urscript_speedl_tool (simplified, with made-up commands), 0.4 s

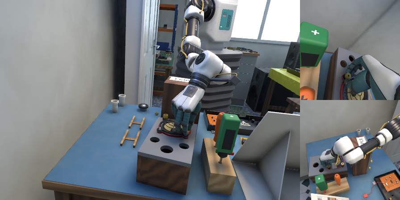R 138 317 576, -1 100 1, -66 0 -75, 14, tips 15 33 123, 24 62 125, 6 62 124, -10 43 56, -22 42 51. Base. Camera 456, 2 36 93, 100 -7 0

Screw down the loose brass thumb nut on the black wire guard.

speedl(in_tool([-0.003, 0.001, -0.001, 0.00, 0.01, -1.72]), a=5)
rq_move(221)
set_thumb([0.000, 0.000, 0.000])
set_index([0.000, 0.000, 0.000])
set_middle([0.000, -0.003, 0.000])
set_ring([0.000, 0.000, 0.000])
set_little([0.000, 0.000, 0.000])
set_base([0.000, 0.000, 0.000])
